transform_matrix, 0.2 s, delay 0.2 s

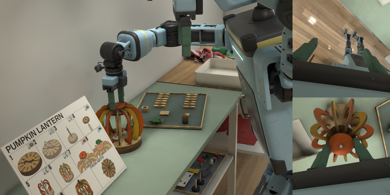R 547 -228 175, -2 0 -100, -44 -90 0, 59. L 323 288 531, 0 0 -100, 0 -100 0, 110. Base. Camera 407 1362 812, 1 -93 -36, -100 0 -5
right matrix: 0.896 -0.444 -0.015 0.547 -0.444 -0.896 0.002 -0.228 -0.015 0.005 -1.000 0.175; gripper: 0.059
left matrix: 1.000 -0.001 0.003 0.323 -0.001 -1.000 0.001 0.288 0.003 -0.001 -1.000 0.531; gripper: 0.110
base: 0.000 0.000 0.000

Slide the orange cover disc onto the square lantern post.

right matrix: 0.896 -0.444 -0.015 0.547 -0.444 -0.896 0.003 -0.228 -0.014 0.004 -1.000 0.172; gripper: 0.049
